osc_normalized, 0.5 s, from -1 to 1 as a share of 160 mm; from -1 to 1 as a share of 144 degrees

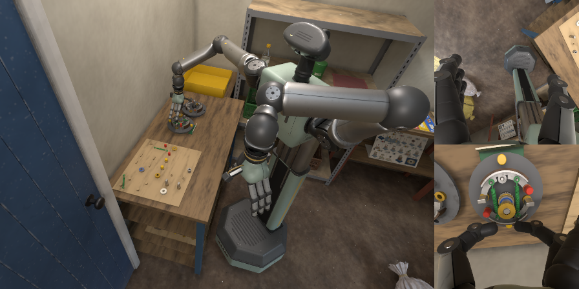R 295 -666 136, 1 2 -100, 73 69 2, 22, tips 0 -22 129, 23 103 128, 0 18 130, -23 101 130. L 493 265 546, 0 0 -100, 0 -100 0, 126, tips 0 76 145, 23 -74 147, 0 -74 147, -23 -74 147. Base. Camera 821 558 1135, -41 -59 -70, -86 51 8

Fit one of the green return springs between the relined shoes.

[0.692, 0.476, -0.135, 0.004, -0.005, 0.005, 0.71, 0.000, 0.006, -0.003, 0.000, 0.007, -0.001, 0.000, -0.019, -0.005, 0.000, 0.003, -0.007, 0.000, 0.000, 0.000, 0.000, 0.000, 0.000, -1.00, 0.000, 0.000, 0.000, 0.000, 0.000, 0.000, 0.000, 0.000, 0.000, 0.000, 0.000, 0.000, 0.000, 0.000, 0.000]
